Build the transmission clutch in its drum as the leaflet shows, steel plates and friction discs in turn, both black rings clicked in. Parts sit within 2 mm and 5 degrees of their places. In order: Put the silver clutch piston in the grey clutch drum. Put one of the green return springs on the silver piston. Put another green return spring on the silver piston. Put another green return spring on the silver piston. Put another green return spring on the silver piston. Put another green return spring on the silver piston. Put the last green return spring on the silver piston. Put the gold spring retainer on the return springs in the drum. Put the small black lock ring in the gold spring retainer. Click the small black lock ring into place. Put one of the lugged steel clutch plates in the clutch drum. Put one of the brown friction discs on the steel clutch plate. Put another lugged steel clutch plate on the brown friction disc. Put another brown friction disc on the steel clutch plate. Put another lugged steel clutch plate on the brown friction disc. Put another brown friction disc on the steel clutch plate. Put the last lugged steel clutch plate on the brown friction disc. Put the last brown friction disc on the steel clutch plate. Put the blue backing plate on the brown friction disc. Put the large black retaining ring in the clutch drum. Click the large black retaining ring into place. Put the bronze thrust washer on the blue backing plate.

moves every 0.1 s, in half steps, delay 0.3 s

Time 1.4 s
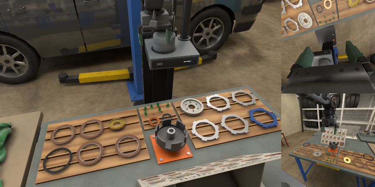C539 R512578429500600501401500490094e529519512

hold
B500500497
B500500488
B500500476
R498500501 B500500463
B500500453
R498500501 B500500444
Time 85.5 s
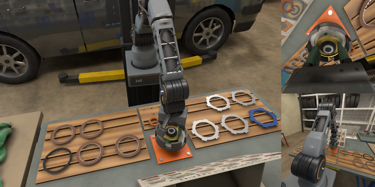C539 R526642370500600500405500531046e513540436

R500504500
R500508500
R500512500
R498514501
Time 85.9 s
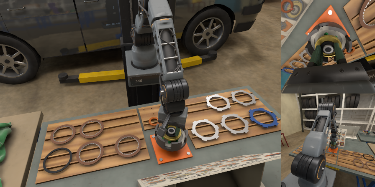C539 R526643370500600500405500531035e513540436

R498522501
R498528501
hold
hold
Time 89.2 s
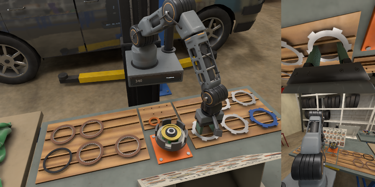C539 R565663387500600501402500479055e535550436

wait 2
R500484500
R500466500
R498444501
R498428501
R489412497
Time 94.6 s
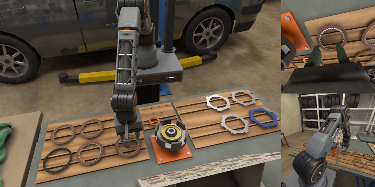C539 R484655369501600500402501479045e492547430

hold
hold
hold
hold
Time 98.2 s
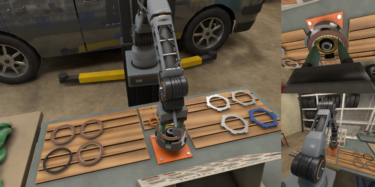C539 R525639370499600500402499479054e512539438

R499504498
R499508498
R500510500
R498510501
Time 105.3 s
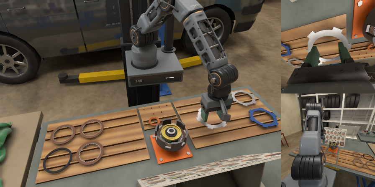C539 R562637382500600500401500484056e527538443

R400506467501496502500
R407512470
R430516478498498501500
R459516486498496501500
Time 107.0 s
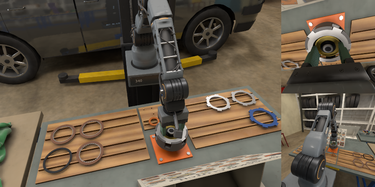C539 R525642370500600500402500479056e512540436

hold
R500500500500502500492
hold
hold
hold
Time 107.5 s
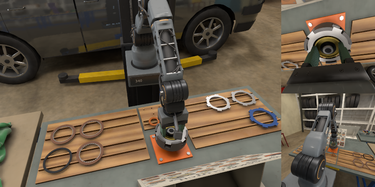C539 R525643370500600500402500479056e513540436

hold
hold
hold
hold
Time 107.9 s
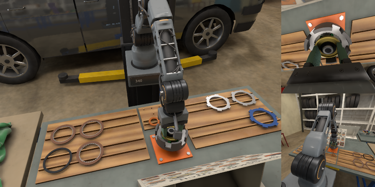C539 R525643370500600500402500480048e513540436

R500494500
R500486500
R500480500
R496476501502500499497
R479478499
R455480496
R428488493
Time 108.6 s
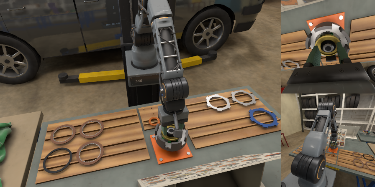C539 R525639370500600500402500480048e512539438

R409496492
R400502492
R400504492
R400510492
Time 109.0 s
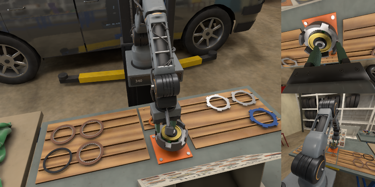C539 R511636369501600501402501480045e505538438

R402518490
R404528491
R406536490499500502500
R407542492
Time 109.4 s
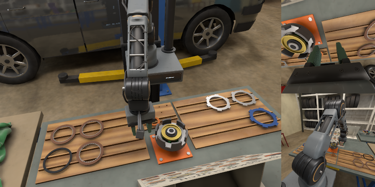C539 R491638367501600501402501480045e496540436

R409542492
R411542491
R411542491
R412542491
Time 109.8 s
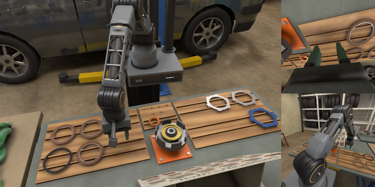C539 R471646365500600500402500480045e486547431

R419538491
R440528494
R464516497
R483506498
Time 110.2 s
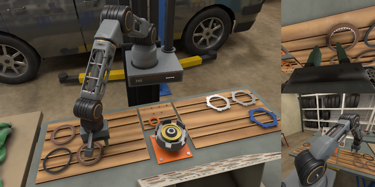C539 R451655363500600500402500480045e475558428

hold
hold
hold
hold
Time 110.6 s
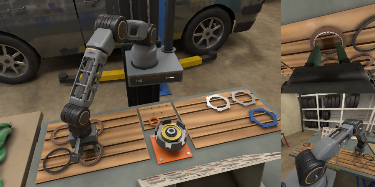C539 R444658362500600500402500480045e473561427

hold
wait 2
R502512499500498500500
R502522499
R502522499
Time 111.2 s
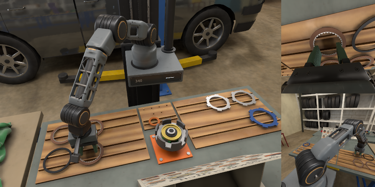C539 R444658362500600500402500480045e473561427

R500516500500500500511
hold
hold
hold
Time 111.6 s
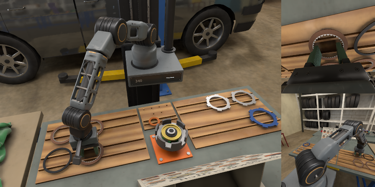C539 R444662362500600500402500479045e473564426

hold
hold
R500486500
R504470501
R526464503
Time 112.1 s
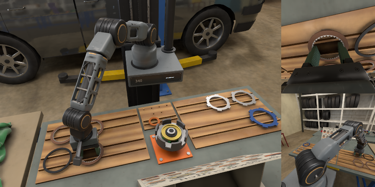C539 R444663362500600500402500479054e473564426

R549466505
R570462506
R583456506
R587454507
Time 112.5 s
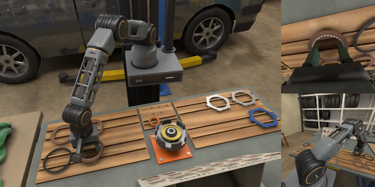C539 R448657363500600500402500479054e476558428

R589454509
R588454509
R589454509
R591460508
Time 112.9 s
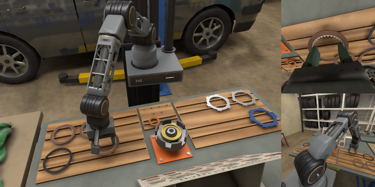C539 R466647364499600500402499479054e486547432

R593468508
R596478509
R598488508
R600496510
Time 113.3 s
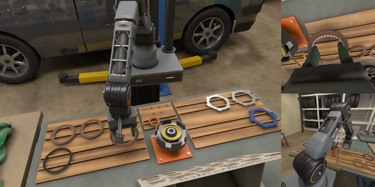C539 R489637366499600500402499479054e496539437

R598502508
R593508508
R587514507
R564516505
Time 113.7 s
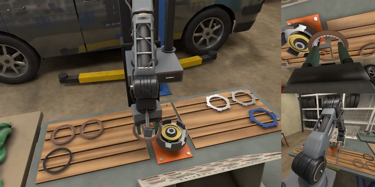C539 R511636369499600500402499479054e506537438

R538514504
R515508502
R504502501
hold
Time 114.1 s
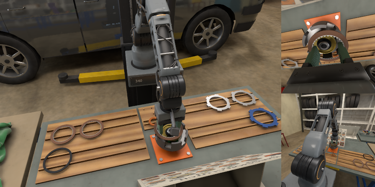C539 R524639370499600500402499479054e512539438

hold
R498504499
R498508499
R499510498
R500510500
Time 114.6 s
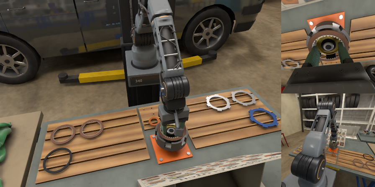C539 R526639370500600500402500479054e512539437

R500510500
R500508500
R500504500
hold
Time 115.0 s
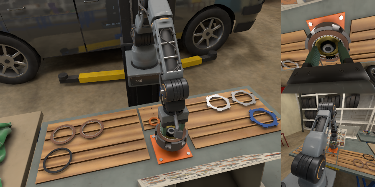C539 R525642370500600500402500479054e513540436

hold
R500500500500502500492
hold
R500500500500500500500
hold
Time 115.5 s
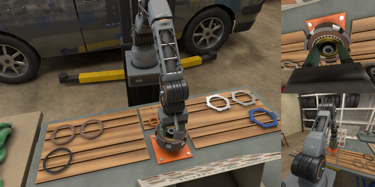C539 R525643370500600500402500479054e513541436

R500500500500500500497
hold
hold
hold
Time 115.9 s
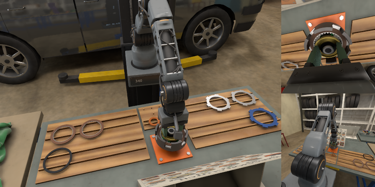C539 R526643370500600500402500479047e513541436

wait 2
R500494500
R500486500
R500478500
R503476503
R517476516500498500500
R538480533
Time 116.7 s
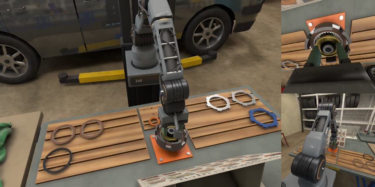C539 R526641370500600500402500479047e512539437

R560488552500496500500
R574498565500496500500
R579502570500496500500
R580506571502496499500
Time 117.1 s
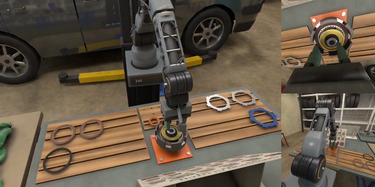C539 R531636375500600500402499478047e515535443

R580512571502494499500
R579520570
R577530568499496498500
R574538567499496498500
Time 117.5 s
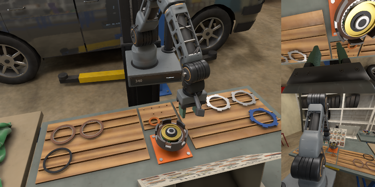C539 R549637391499600500403499475047e522531450

R576542566502494499500
R576542566
R576540564499496498500
R576540566499496498500
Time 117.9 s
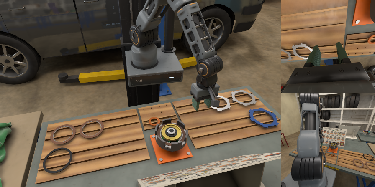C539 R565644406499600500404499472047e532533454

R573540563502496499500
R568538558502494499500
R552528546
R535518530499498498500
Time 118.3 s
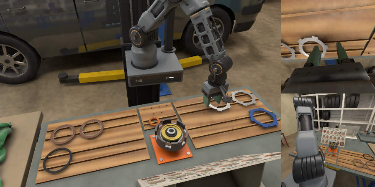C539 R582653421499600500405499469047e543538457

R516508512499498498500
hold
hold
hold
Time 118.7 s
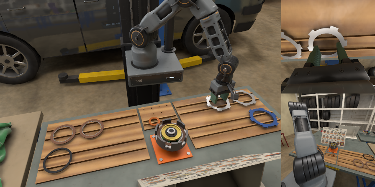C539 R592658430500600500406500466047e549541459

hold
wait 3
R498510501
R498518501
R500520500
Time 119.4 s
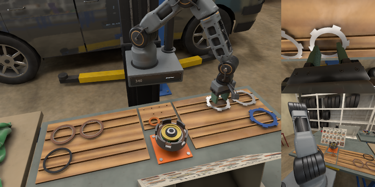C539 R592658430500600500406500466047e549541459

R500514500500500500512
R500508500
hold
hold
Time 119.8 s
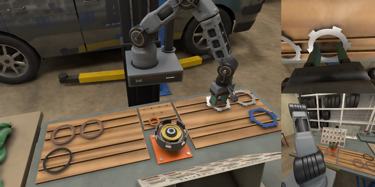C539 R592662430500600500406500466047e551543458

hold
hold
hold
hold
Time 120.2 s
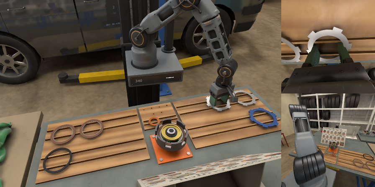C539 R592662430500600500406500466056e551543458

R498486501
R495470497
R478464481
R458466462500502500500
R440464446500504500500
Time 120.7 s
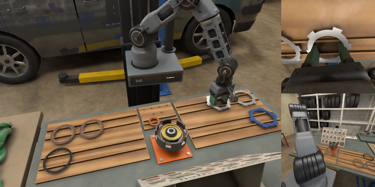C539 R591659429500600500406500466056e549541459

R429460439500504500500
R427458437500504500500
R429456437501504502500
R427456437501504502500
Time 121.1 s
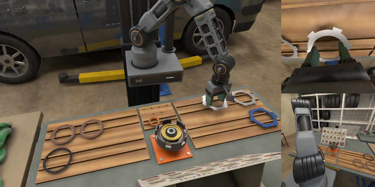C539 R579651419500600500405500468056e540536456

R426456435500506500500
R423458432
R426464433498504501500
R423476432499504502500
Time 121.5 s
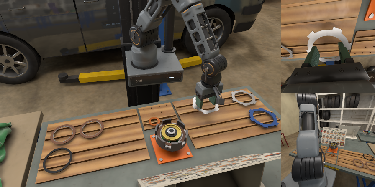C539 R561640402501600501404501472056e528532454

R423486430499504502500
R420494429500504500500
R418500429500506500500
R421506430
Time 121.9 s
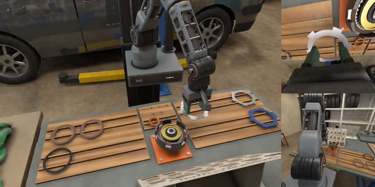C539 R547636389500600500403500474056e520531449

R429512437498504501500
R447516452498504501500
R467516470501504502500
R486510485
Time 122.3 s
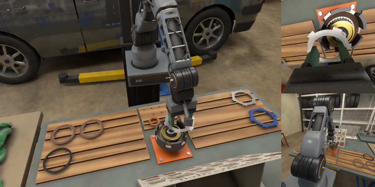C539 R530637374501600500403501478056e514536441

hold
hold
hold
hold
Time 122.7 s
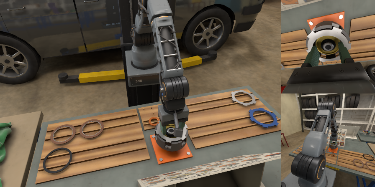C539 R525639370500600501402500479056e512539437

R500504500
R500508500
R500510500
R500510500498500499500
R500510500
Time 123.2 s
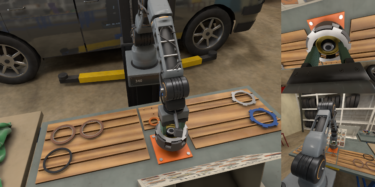C539 R526640370500600501402500479056e512540437

R498508501500500500500
hold
R500500500
hold
